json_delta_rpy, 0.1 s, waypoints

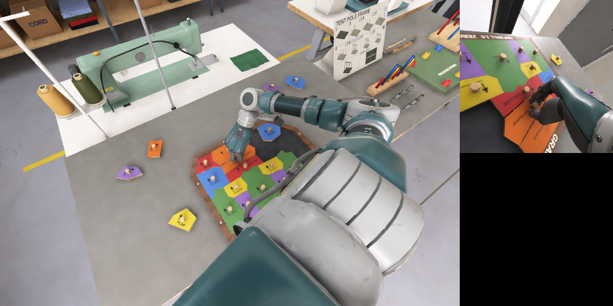R 346 -344 31, 0 0 -100, -26 97 0, 10, tips 15 33 125, 25 57 127, 6 59 125, -10 43 56, -22 42 51. Base. Head -44 59. Camera 100 -53 697, 36 -35 -86, -70 -72 0

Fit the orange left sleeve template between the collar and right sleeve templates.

{"arm": {"position": {"x": 1.0, "y": 0.4, "z": 19.3}, "grip": 0.25, "thumb": {"thumb_x": 0.0, "thumb_y": -6.0, "thumb_z": -1.0}, "index": {"index_x": -1.0, "index_y": 10.0, "index_z": -1.0}, "middle": {"middle_x": 0.0, "middle_y": 7.0, "middle_z": 0.0}, "ring": {"ring_x": 0.0, "ring_y": -1.0, "ring_z": 4.0}, "little": {"little_x": 0.0, "little_y": -1.0, "little_z": 3.0}}, "base": {"forward": -0.2, "left": -0.2, "turn_left": 0.0}, "head": {"pan": 0.4, "tilt": -0.1}}
